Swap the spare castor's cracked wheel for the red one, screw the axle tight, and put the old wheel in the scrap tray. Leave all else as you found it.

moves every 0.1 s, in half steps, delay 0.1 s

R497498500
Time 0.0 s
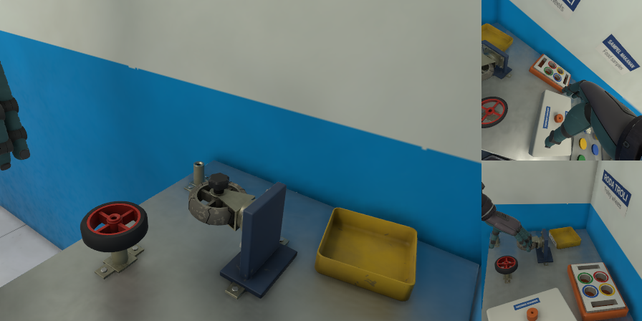C529 R440541331500600500580500440096t515488623i521606624m504606625r487607622l472604602e337454364

B500504502
B501515509
B502530517
B503544525
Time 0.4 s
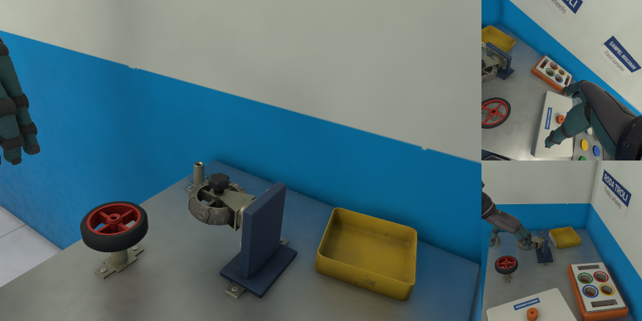C529 R446541341500600500582500442096t515488623i521606624m504606625r487607622l472604602e341454368

B504554530
R502500504 B504559533
B503560533
B503555531
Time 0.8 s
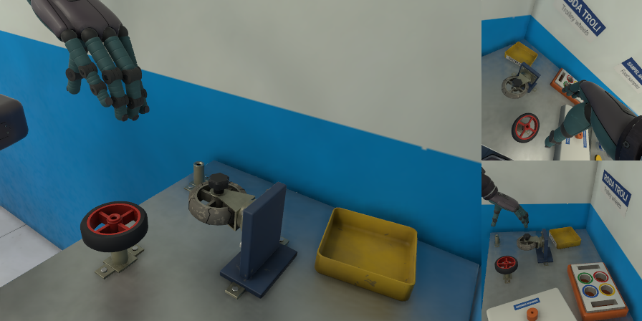C529 R464541368500600500586500449096t515488623i521606624m504606625r487607622l472604602e358454388

B503546526
B502534520
B501520512
hold
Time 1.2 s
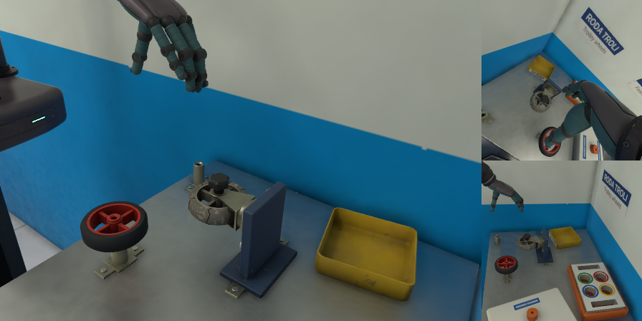C529 R475541389500600500589500455096t515488623i521606624m504606625r487607622l472604602e368454401

hold
hold
hold
hold
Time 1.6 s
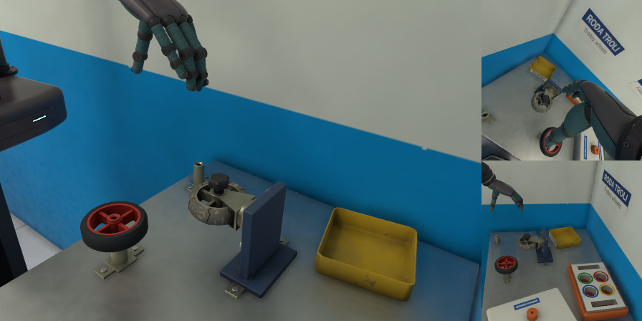C529 R475541388500600500589500455096t515488623i521606624m504606625r487607622l472604602e368454401

hold
hold
hold
hold
Ri501500500r500495501
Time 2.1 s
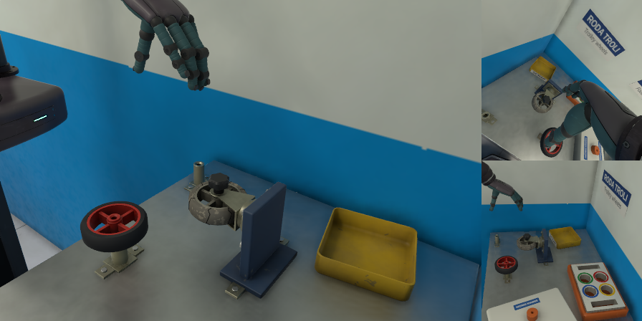C529 R475541388500600500589500455096t515488623i521606624m504606625r487607622l472604602e368454402

Rm501500500r500472499l501485506
Ri502500500m502500500r501440477l505454502
Rr502441452l507437478
Rr505466447l506452454
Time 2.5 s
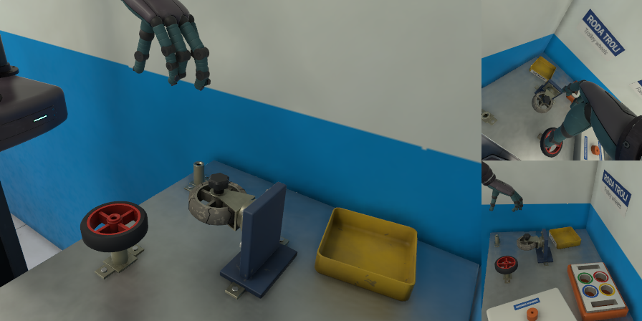C529 R475541388500600500589500455096t515488623i523605624m506606625r490542588l476547595e368454402

Rr503492467l504481457
Rr500499492
Rr500500498l501500495
Rr499500498l501500498
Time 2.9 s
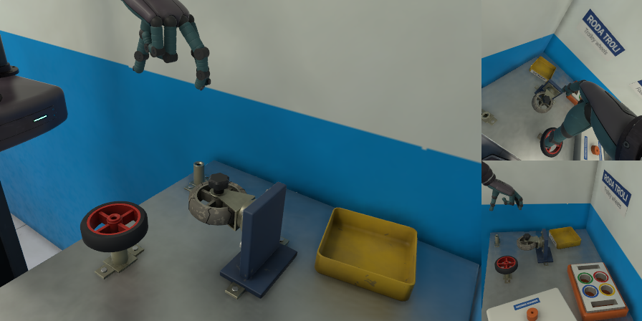C529 R475541388500600500589500455096t515488623i523606624m506606625r490539569l479539561e368454402

R500496497498500499500
R503492492495502496500
R511486486493504492500
R517478478490506487500
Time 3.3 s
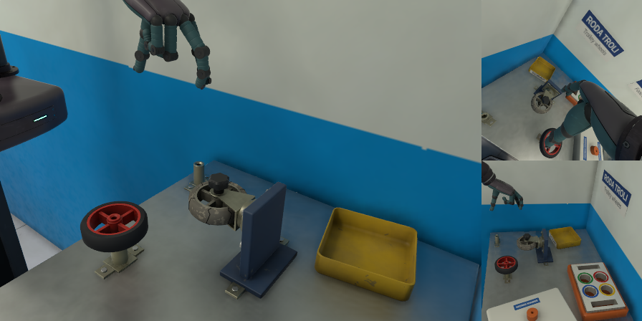C529 R476540387501600498589498454096t515488623i523606624m506606625r490540567l479539560e368454402

R524470473485506483500
R530462468482506478500
R536456467478506476500
R543452467478504473500
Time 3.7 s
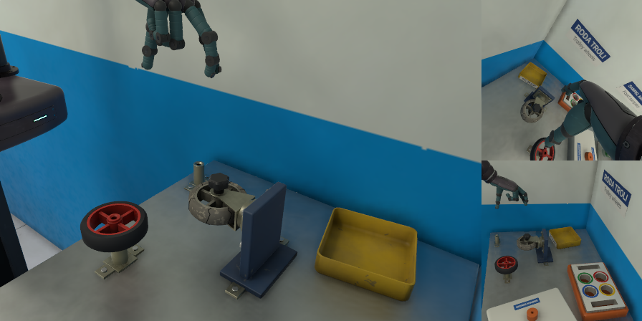C529 R482534382513598488586482452096t515488623i523606624m506606625r490540567l479539560e368453405

R548448471478502470500
R552446475478498470500
R553446483479494468500
R557452491480490470500
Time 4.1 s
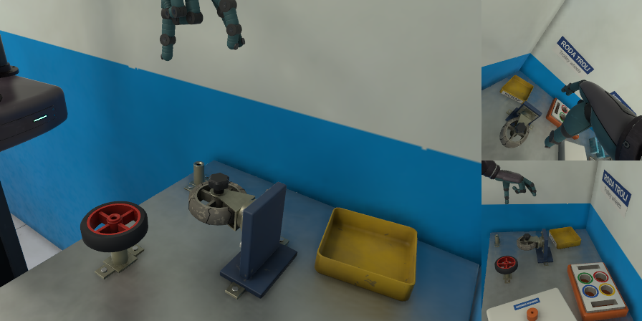C529 R489527378527594477582466455096t515488623i523606624m506606625r490540567l479539560e370453410

R559462502482486474500e532500534
R557476511486482479500e538500532
R555492517491478485500e543502523
R553512523496474492500e548504517
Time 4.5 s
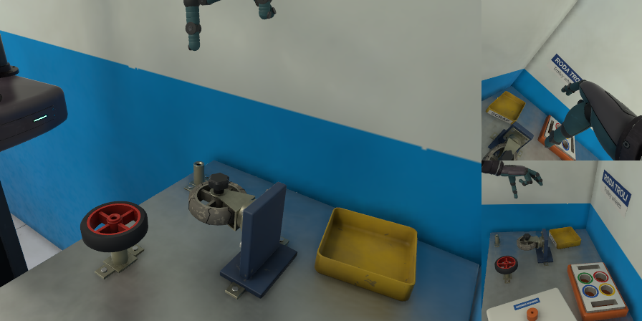C529 R500522379541587473581451467096t515488623i523606624m506606625r490540567l479539560e376453415

R544530524501474498500e550504511
R534546524505476506500e550506504
R523562523509478515500
R514574518513480520500
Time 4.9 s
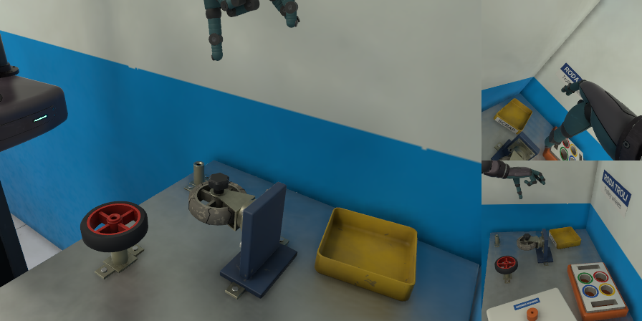C529 R506528383542588479585454476096t515488623i523606624m506606625r490540567l479539560e384454416

R503582512514484524500e551508484
R494584505516488528500e547508478
R482586497517492531500e545508474
R476586489516496532500e540510471
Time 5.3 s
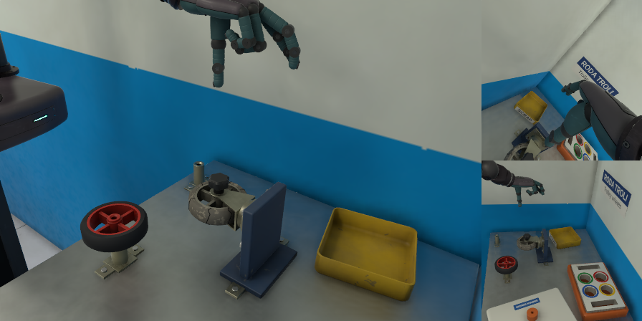C529 R506541385530595490593468480096t515488623i523606624m506606625r490540567l479539560e391455414

R471582482514500534500e537510468
R467574480511502531500e533510467
R467564477511504529500e527508468
R467556477509506525500e522508469
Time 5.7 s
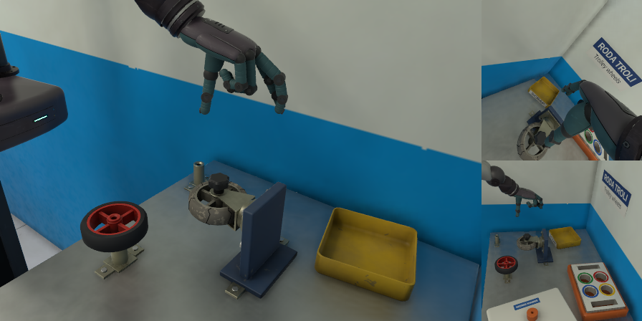C529 R501554383513599496597486478096t515488623i523606624m506606625r490540567l479539560e397457409

R470546477507508521500e518508471
R473538479505506516500e514506475
R478528483505506514500e512506481
R483518487503504510500e508504486
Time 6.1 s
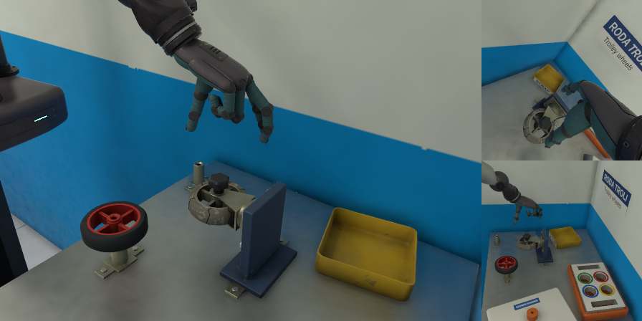C529 R497561380503600500597497474096t515488623i523606624m506606625r490540567l479539560e399458405

R489510491e505502491
R494504495500502503500
hold
hold
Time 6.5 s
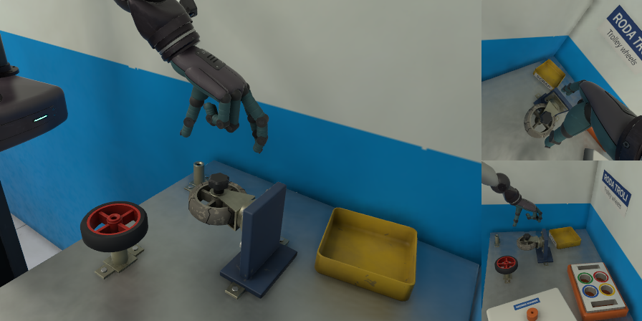C529 R495563379500600500596500473096t515488623i523606624m506606625r490540567l479539560e400458404

hold
hold
hold
R496498499
R494496498
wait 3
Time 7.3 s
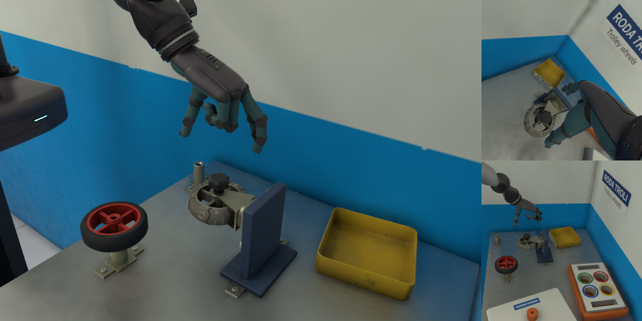C529 R495562379500600500596500473096t515488623i523606624m506606625r490540567l479539560e400458404

R497516500t500503501i501496501m500496500
R497532500t500512501i501485501m500488500
R497540500m500488500
R496536499t500513500i500489500m500488500
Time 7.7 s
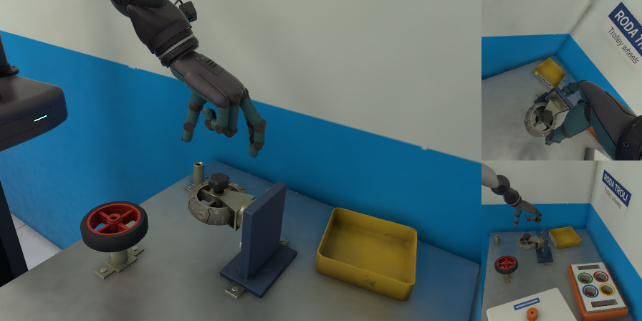C529 R495566379500600500596500473082t515498625i524592626m506596625r490540567l479539560e402459403

R496524499t500511500i500489500m500488500
Rt500513500i500489500m500488500
Rt500507500i500496500m500490500
Rt500505500i500496500m500495500
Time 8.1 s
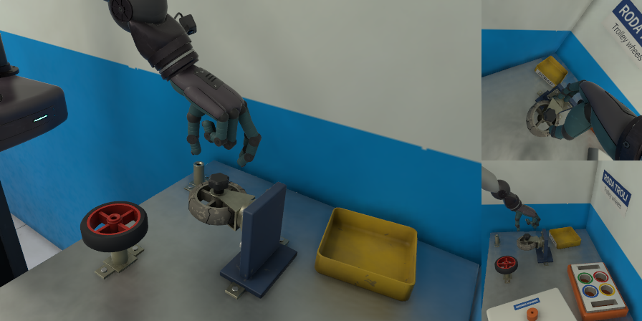C529 R495569379500600500596500473056t515511624i524582626m506581625r490540567l479539560e403459402

Rt500499500i500499500m501500500
Rt500511499i499493499m500496499r500500498l500500498
Rt500503500i500499500m500498500r500500499l500500499
Rt501514499i499493500m500492499r500500499l500500499
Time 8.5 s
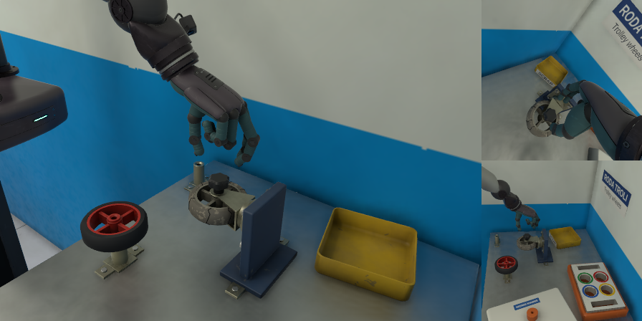C529 R495569379500600500596500473046t515517624i523577625m506579625r490540565l479539559e404459402

Rt500497500i500502500m500501500r500500501l500500501
Ri500502500
hold
hold
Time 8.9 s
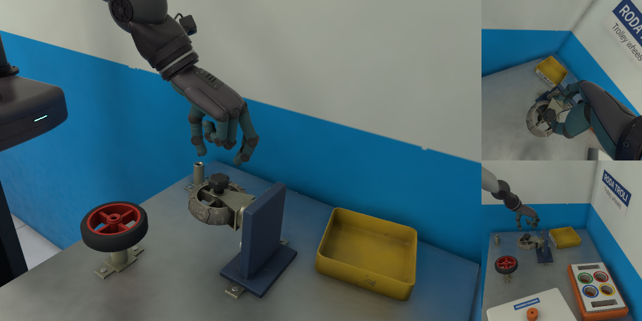C529 R495569379500600500596500473050t515515624i524579625m506579625r490540566l478539560e404459402

hold
R497518498500498500500t500501500
R497536498t500509500i500496500m500497500r500501499l501500499
R494552498t500502500i500498500r500501500l501500500
R496556499t501510499i500495499m500495499r500500499l500500499
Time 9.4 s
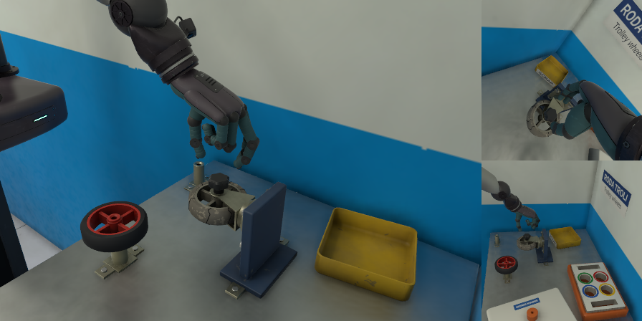C529 R495574378500600500596500474043t515519624i524577625m506577625r490540566l479539559e406461400

R496550499t500499500i500498500m500497500r500500501l500500501
R496540499t501511498i500494499m500496499r500500499l500500499
R497526500t499497501i500500501m500500501r500500501l501500500
Ri500501500
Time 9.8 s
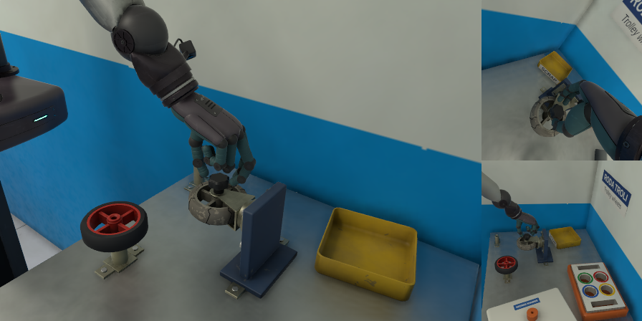C529 R495581378500600500596500474034t516524623i524572625m506574624r490540566l479539559e410463398

R498504499t499493501l500500501
Rt500505500i500494500m500495500
Rt500512500i500489500m500488500
Ri500489500m500488500
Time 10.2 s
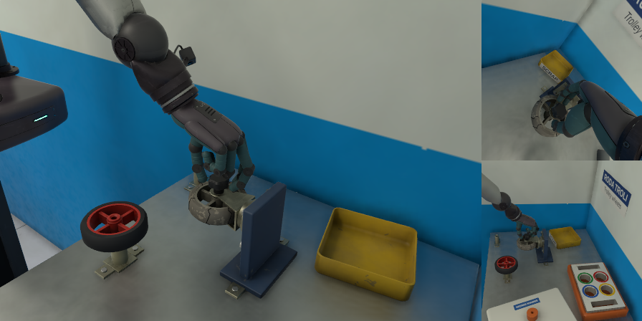C529 R495581378500600500596500474031t515524625i524569625m506570625r490540567l478539560e411463398

Rt500502499i500499499m500500499r500500499
Rt502519494i499494498m500494496r500500498l500500498
Rt504535486i498486495m499486493r500500497l501500497
Rt505541480i497480493m499481491r500500497
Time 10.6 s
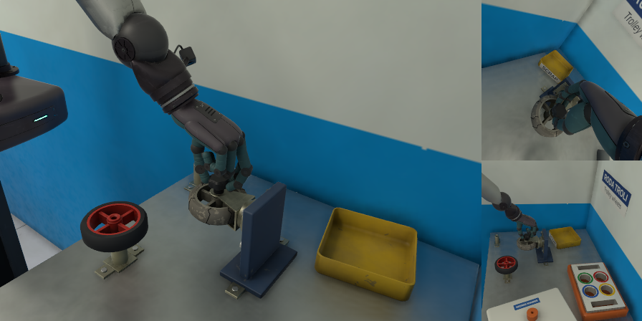C529 R495582378500600500596500474027t515526624i524568625m506569625r490540565l478539559e411463398

Rt505539481r500500497l501501497
Rt505541480i497478492m500479491r500500497
Rr500500497l501501498
Rr500500497l500500498
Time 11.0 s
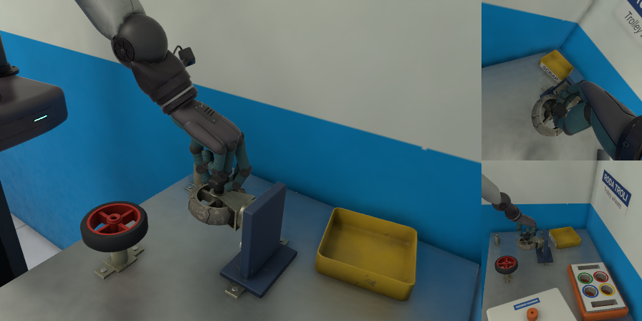C529 R494582378500600500596500474025t515528624i524567625m505568624r490540562l479540556e411463398

Rl500500498
Rr500501497l500500498
R498498499500498500500
R498498499500490500500r500501498l500501498
R498498499500478500500
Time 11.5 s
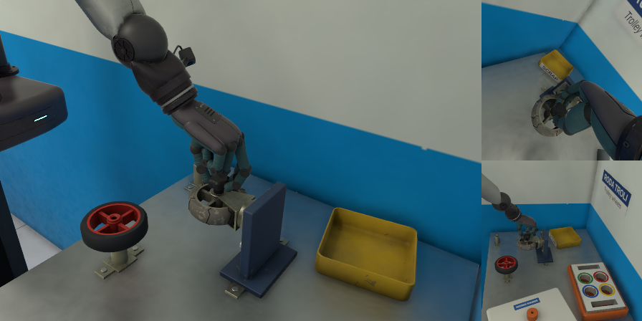C529 R494582378500600500597500474025t515528624i524567625m505568624r490541558l479540553e411463397

R498500499500464500500
R499500502500450500500t503541480m500480492r499501499l500501499
R499500502500436500500
R498500503501424498500
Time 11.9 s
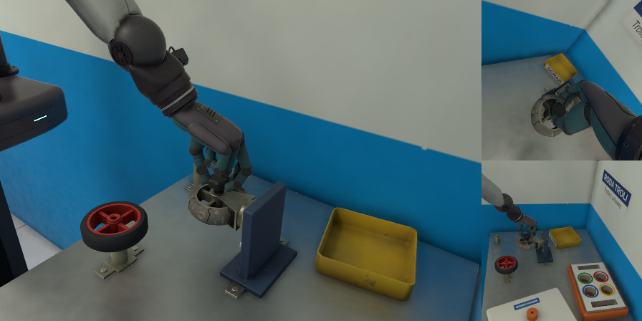C529 R495582378499600500600501493025t520527624i524567625m505566624r490541557l478541551e406466382

R498500503503410500500t497541480m501483492r500502499
R498498503503398500500
R498498503501394498500
R496498502502396497500t496541480
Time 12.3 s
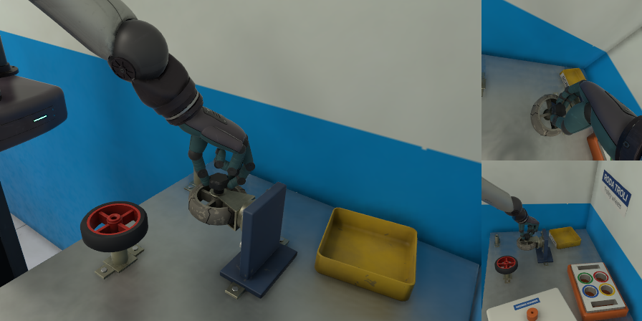C529 R495582378498600499589502546025t517527624i524567625m506567624r490543556l478542551e400479357

R497498500502410497500
R500498500501426498500
R500498500501450498500
hold
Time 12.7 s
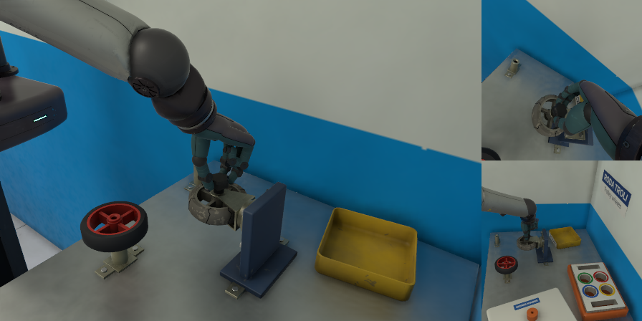C529 R494581378500600500564500577025t513528624i525566625m506568625r490543556l478542551e401492345

hold
hold
Rt505541480m499479491
hold
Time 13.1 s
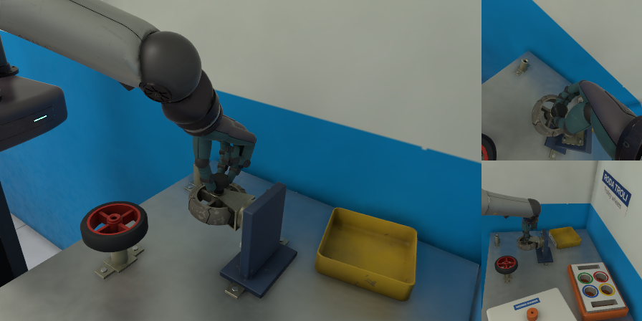C529 R494581378500600500558500582025t513528624i525566625m506568625r490543556l478542551e401493344

Rt504532488i497484495m499484494
R502498504t501511497i499495498m500494498
R505498504t500499500i500501500m500501500
R514498498t500497500i500503500m501503500
R526498490t499496499i500505500m500505500
R537498475t500494499i499507500m500506500r500498504l500498504
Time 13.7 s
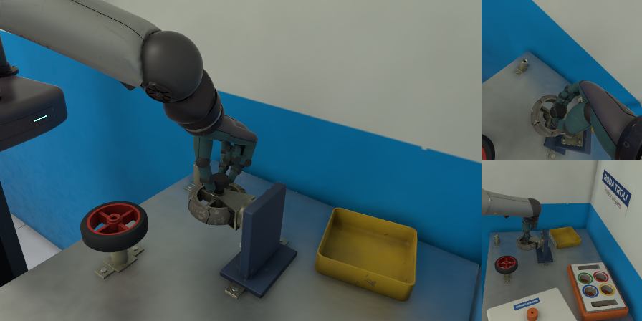C529 R496581377500600500558500581033t513523624i525570625m506571625r490543556l478542551e403494345

R535500464t501496500m500502500r500499503l500499503
R505500464t502498501i499501501r500498507l501498506
R465500473t501501501r500499504l501500503
R428498502r500500504l500500503
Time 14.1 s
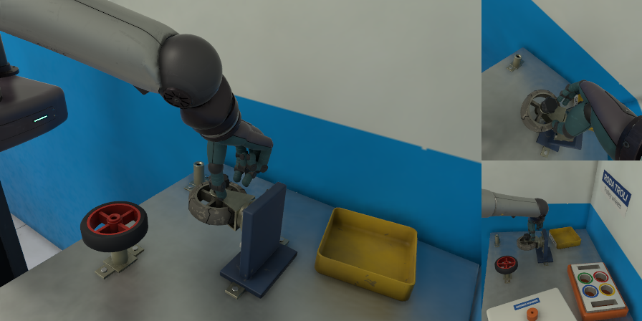C529 R500581373500600500558500582040t514519624i524574625m506573625r490541561l478540556e404496344

R412498536r500500502l500500502
R420500567i501493499r500500502
R444500576i500486498r500500502
R492502562m501489499r500500502l501500501
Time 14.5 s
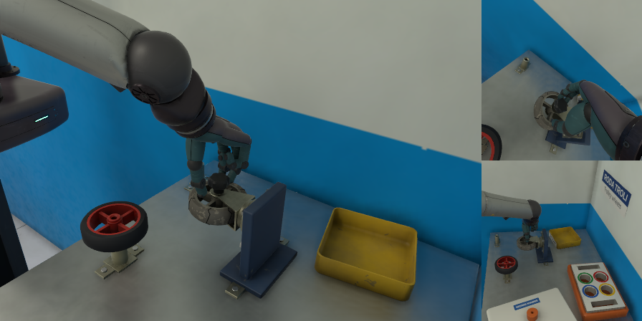C529 R488581380500600500558500581039t514520624i524573625m506577625r490541564l478540558e396490345

R542500540i500499500r500499501
R578500504i500502501m500499500r500499501
R588500467l500499501
R570498438i500501500
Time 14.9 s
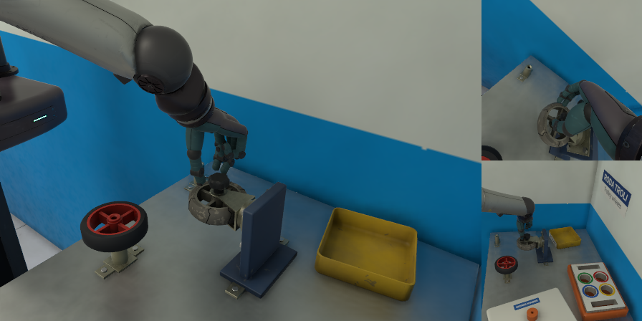C529 R496581383499600500558500582042t524516625i524573626m506572625r490540566l479539559e404492346

R546498421t491506499
R500500437t490512499
R452498461t498504499
R418496498
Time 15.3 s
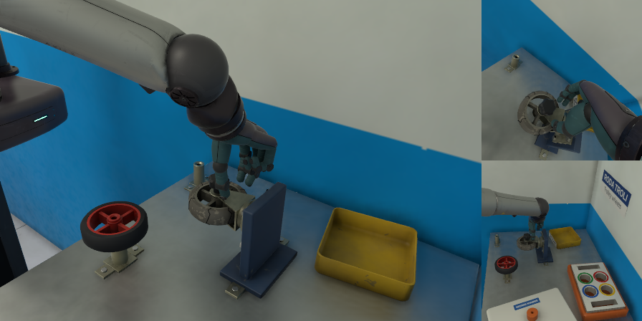C529 R501581373500600500558500582037t514521624i524573625m506573625r490540566l479539560e405496344

R407496535500500500500t501499500
R419500566
R444500576i501487499
R491500561i500493499m501490498
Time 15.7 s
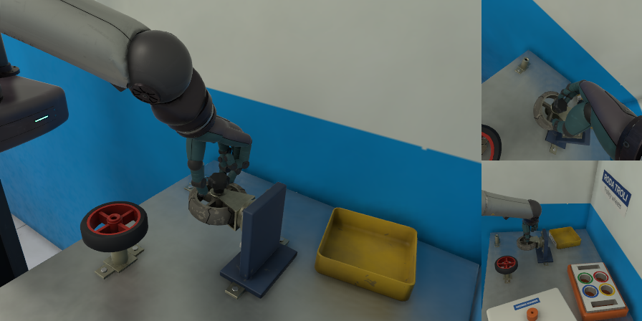C529 R488581380500600500558500581039t514521624i524574625m506576626r490540566l479539560e396490345

R542500540i500499500m500495499
R576500503m500499500
R587500469
R570498438
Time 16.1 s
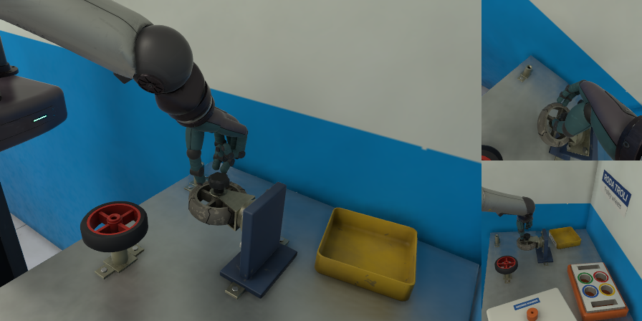C529 R496581383499600501558500582041t524516625i524572625m506572625r490540566l479539560e404492347

R548498421t491505500m500501500
R502500436t490512499
R453500459t498504500
R417496499t500501500
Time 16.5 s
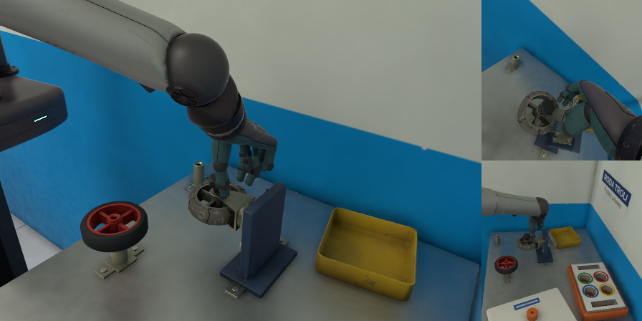C529 R501581373499600500558500581037t514521624i524572625m506573625r490540566l479539560e405496345

R407496535t501499500
R419500566
R443500574i501487499
R491500564i500493499m501489498
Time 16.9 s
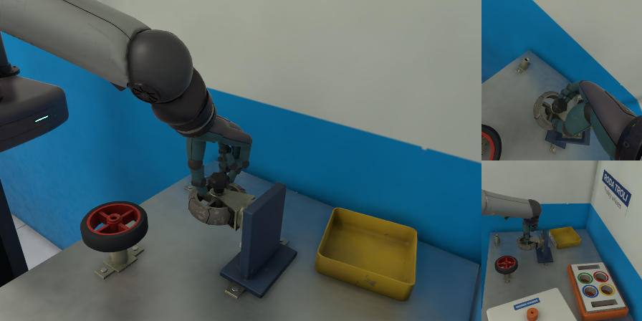C529 R488581379500600500558500581039t515521624i524573625m506577626r490540566l479539560e396489346

R541500542i500499500
R578500504m500499500
R588500467
R570498438i500501500
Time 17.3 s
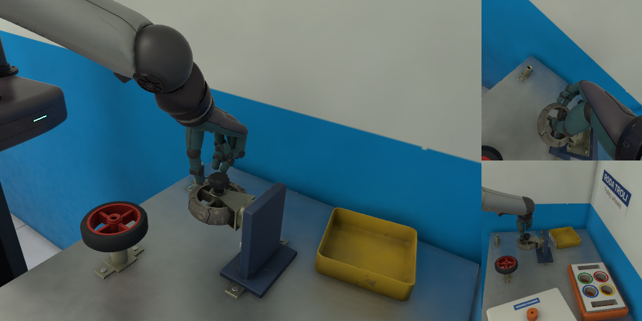C529 R494581383499600500558500582039t519519625i524572625m506572625r490540566l479539560e404491347

R547498420t491505500
R502500436t490511499
R453500459
R418496498t499501500
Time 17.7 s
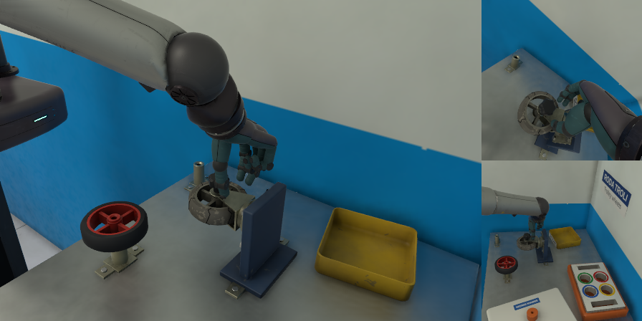C529 R500581372499600500558500581036t515521624i524573625m506572625r490540566l479539560e405495345

R407496535e431464497
R419500566t501499500e450464506
R443500577i501486499
R491500564m502490498
